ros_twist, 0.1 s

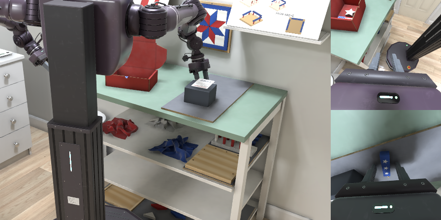R 570 -359 27, -17 -30 -94, 88 -48 0, 54. L 300 290 109, 0 -75 -67, -100 0 0, 32. Base. Camera -1248 -579 730, 88 20 -42, 24 -97 4

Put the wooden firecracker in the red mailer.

right_twist: {linear: {x: 0.000, y: 0.000, z: 0.000}, angular: {x: 0.00, y: 0.00, z: 0.00}}
right_gripper: {position: 0.014}
left_twist: {linear: {x: 0.000, y: 0.000, z: 0.000}, angular: {x: 0.00, y: 0.00, z: 0.00}}
left_gripper: {position: 0.032}
cmd_vel: {linear: {x: 0.000, y: 0.000}, angular: {z: 0.00}}
